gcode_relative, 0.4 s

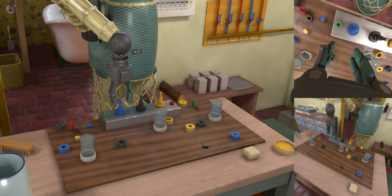R 712 -222 164, 0 1 -100, -10 100 1, 54. Camera 1878 -522 731, -85 30 -42, 32 95 3

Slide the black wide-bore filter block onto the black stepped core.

G91 G1 X66.9 Y-17.2 Z-62.1
